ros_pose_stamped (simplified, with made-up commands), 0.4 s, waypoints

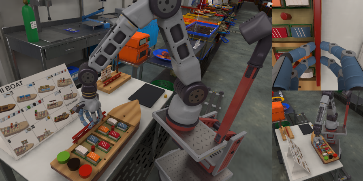R 727 -140 933, 0 2 -100, 52 -86 -2, 6, tips 18 -10 146, 18 12 146, -18 11 146, -18 -11 146. Base. Camera 915 474 1507, -48 -71 -52, -85 51 10
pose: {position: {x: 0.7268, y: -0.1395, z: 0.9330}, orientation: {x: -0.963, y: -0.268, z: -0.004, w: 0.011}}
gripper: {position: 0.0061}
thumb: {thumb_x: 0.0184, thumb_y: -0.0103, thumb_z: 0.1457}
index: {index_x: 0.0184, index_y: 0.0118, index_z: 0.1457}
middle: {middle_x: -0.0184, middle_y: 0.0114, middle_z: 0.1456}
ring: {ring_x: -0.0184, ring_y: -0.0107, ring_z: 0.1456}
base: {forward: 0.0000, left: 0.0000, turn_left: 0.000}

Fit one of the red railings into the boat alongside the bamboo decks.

pose: {position: {x: 0.7270, y: -0.1395, z: 0.9217}, orientation: {x: -0.963, y: -0.268, z: -0.005, w: 0.010}}
gripper: {position: 0.0000}
thumb: {thumb_x: 0.0184, thumb_y: -0.0088, thumb_z: 0.1452}
index: {index_x: 0.0184, index_y: 0.0093, index_z: 0.1447}
middle: {middle_x: -0.0184, middle_y: 0.0089, middle_z: 0.1446}
ring: {ring_x: -0.0184, ring_y: -0.0083, ring_z: 0.1446}
